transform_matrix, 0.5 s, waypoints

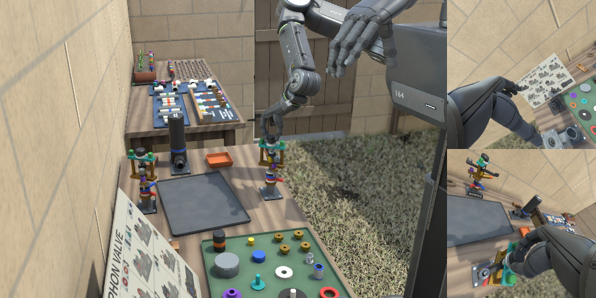R 443 -210 1053, 0 1 -100, 54 -84 -1, 20, tips 11 22 104, 20 55 105, 6 56 105, -8 35 47, -18 35 43. L 542 342 1389, 0 0 -100, -100 0 0, 81, tips 13 10 103, 18 -89 104, 3 -90 105, -11 -90 102, -24 -88 86. Base. Camera 904 849 1522, -26 -88 -40, -96 29 -3
right matrix: 0.842 0.540 -0.004 0.443 0.540 -0.842 0.008 -0.210 0.001 -0.009 -1.000 1.053; gripper: 0.020; thumb: 0.011 0.022 0.104; index: 0.020 0.055 0.105; middle: 0.006 0.056 0.105; ring: -0.008 0.035 0.047; little: -0.018 0.035 0.043
left matrix: 0.000 -1.000 -0.002 0.542 -1.000 0.000 -0.001 0.342 0.001 0.002 -1.000 1.389; gripper: 0.081; thumb: 0.013 0.010 0.103; index: 0.018 -0.089 0.104; middle: 0.003 -0.090 0.105; ring: -0.011 -0.090 0.102; little: -0.024 -0.088 0.086
base: 0.000 0.000 0.000

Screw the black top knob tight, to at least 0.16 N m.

right matrix: 0.866 0.500 -0.002 0.444 0.500 -0.866 -0.003 -0.212 -0.003 0.002 -1.000 1.053; gripper: 0.006; thumb: 0.017 0.038 0.100; index: 0.019 0.048 0.103; middle: 0.005 0.048 0.102; ring: -0.009 0.036 0.047; little: -0.018 0.034 0.044
left matrix: 0.000 -1.000 -0.002 0.543 -1.000 0.000 0.000 0.340 0.000 0.002 -1.000 1.389
